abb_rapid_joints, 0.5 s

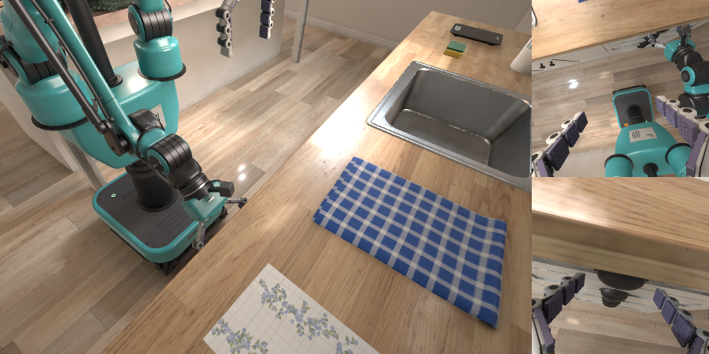R joints 0 45 156 0 45 0, 693 -179 32, 70 0 -71, 0 -100 0, 116. L joints -14 12 89 0 90 14, 520 61 356, 0 0 -100, 0 -100 0, 116. Torso joints 78. Camera 875 -398 592, -34 57 -75, 81 58 6
T_ROB_R: MoveAbsJ [0.0,44.9,156.4,-0.1,45.1,0.4], vmax, fine, tool0;
T_ROB_R: g_MoveTo 116.0;
T_ROB_L: MoveAbsJ [-13.5,12.0,89.5,-0.1,89.9,13.5], vmax, fine, tool0;
T_ROB_L: g_MoveTo 116.0;
Set_torso [77.7];

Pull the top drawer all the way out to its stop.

T_ROB_R: MoveAbsJ [0.0,46.8,156.4,-0.1,45.1,0.4], vmax, fine, tool0;
